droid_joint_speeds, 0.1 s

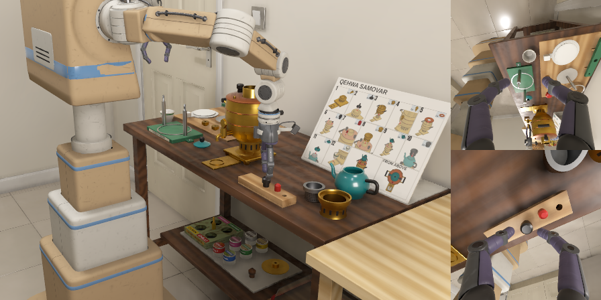R joints 95 69 -122 96 -62 -1 -123, 325 -488 846, 0 0 -100, -50 -87 0, 39, tips 0 -28 146, 0 28 147. L joints 119 45 -121 85 -72 32 -57, 428 338 1031, -2 -25 -97, 99 -12 1, 56, tips 0 37 146, 0 -36 147. Torso joints 538. Base. Camera -539 -1492 1392, 55 76 -34, 82 -58 1

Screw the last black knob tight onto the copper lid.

[-0.12, -0.07, -0.02, -0.10, 0.11, 0.01, -0.02, 0.69, 0.000, 0.000, 0.000, 0.000, 0.000, 0.000, 0.00, 0.00, 0.00, 0.00, 0.00, 0.00, 0.00, 0.55, 0.000, 0.000, 0.000, 0.000, 0.000, 0.000, 0.000, 0.000, 0.000, 0.00]
